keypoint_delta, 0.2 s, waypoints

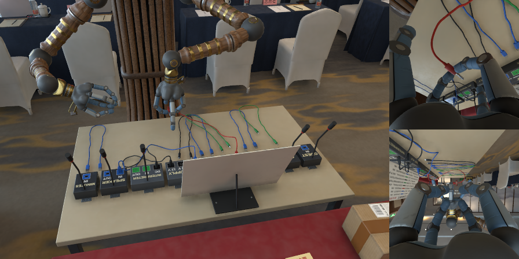R -388 741 1189, 86 48 17, 20 -62 76, 38, tips 0 -29 179, 29 0 179, 0 29 179, -29 0 179. L -124 813 1223, -9 100 -2, 97 9 21, 8, tips 0 14 161, 116 0 177, 0 -14 161, -116 0 177. Base. Camera 965, 0 60 80, 100 0 0

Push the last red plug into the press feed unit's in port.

R500500500499503496500497503t500500500i500500500m500500500r499500500 L507498504482499499499499496t500485488i500500500m500523480r500500500 B500500500
